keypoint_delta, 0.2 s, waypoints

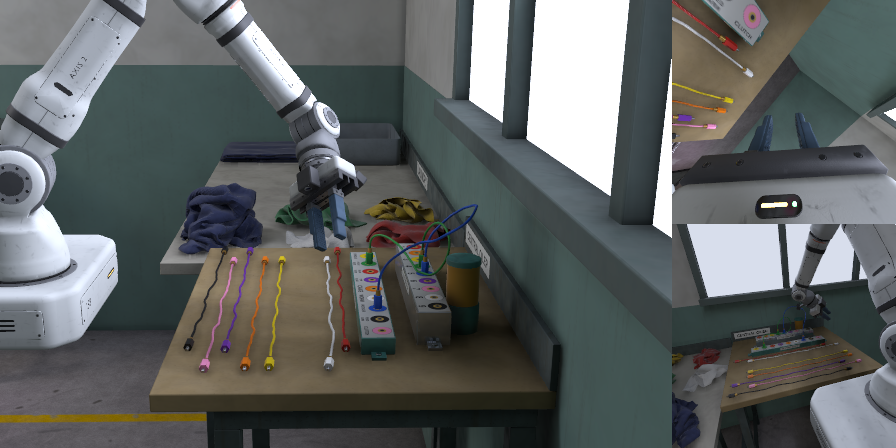R -9 364 1230, 12 66 -75, 72 -58 -39, 32. Camera 1420, 0 27 96, 100 0 0

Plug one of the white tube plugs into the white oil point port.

R505545475473491495491514507
